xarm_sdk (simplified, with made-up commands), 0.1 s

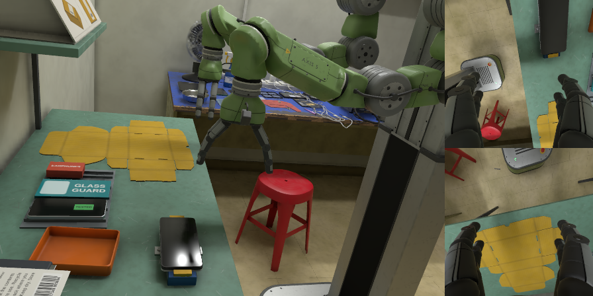R 510 -191 1000, 0 0 -100, 23 97 0, 126, tips 18 -74 147, 18 74 147, -18 74 147, -18 -74 147. L 511 189 1001, 0 0 -100, 97 -23 0, 126, tips 18 74 146, 18 -74 147, -18 -74 147, -18 74 147. Base. Camera 740 917 1336, -24 -89 -38, -97 21 13
right.set_servo_cartesian([510.3, -190.7, 1000.3, 179.9, 0.1, 166.9])
right.set_gripper_position(850)
right.move_thumb(18.4, -73.7, 147.0)
right.move_index(18.4, 74.0, 147.0)
right.move_middle(-18.4, 74.0, 147.0)
right.move_ring(-18.4, -74.0, 147.0)
left.set_servo_cartesian([511.0, 188.6, 1001.2, -179.9, -0.1, 76.8])
left.set_gripper_position(850)
left.move_thumb(18.4, 73.9, 146.3)
left.move_index(18.4, -74.1, 146.8)
left.move_middle(-18.4, -74.1, 146.8)
left.move_ring(-18.4, 74.1, 146.9)
base.move(0.0, 0.0, 0.0)

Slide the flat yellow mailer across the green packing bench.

right.set_servo_cartesian([510.5, -190.5, 1000.3, 180.0, 0.1, 166.9])
right.move_thumb(18.4, -73.6, 147.0)
right.move_index(18.4, 74.1, 147.0)
right.move_middle(-18.4, 74.1, 147.0)
right.move_ring(-18.4, -74.1, 146.9)
left.set_servo_cartesian([511.1, 188.8, 1001.2, -179.9, -0.1, 76.8])
left.move_thumb(18.4, 74.2, 146.2)
left.move_index(18.4, -73.5, 146.7)
left.move_middle(-18.4, -73.5, 146.7)
left.move_ring(-18.4, 73.5, 146.7)
base.move(25.0, -54.1, 3.7)
